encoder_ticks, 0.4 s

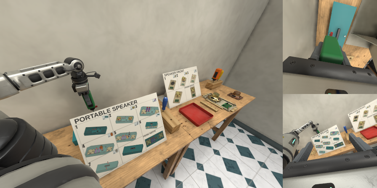R joints -25 40 59 139 -45 73 -26, 264 -243 404, 42 91 -7, 87 -42 -25, 110. L joints 93 102 -91 99 -90 91 -32, 298 549 219, 1 0 -100, -49 -87 0, 42. Torso joints 470. Base. Head 34 34. Camera 113 50 561, 68 47 -56, 57 -83 0
1761,2498,2716,3625,1540,2882,1751,110,3104,3206,1007,3179,1023,3082,1686,42,470,0,0,2048,2440,2439

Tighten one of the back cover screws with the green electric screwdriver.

1761,2498,2716,3625,1539,2882,1751,110,3098,3205,1002,3178,1022,3070,1685,32,470,0,0,2048,2441,2440
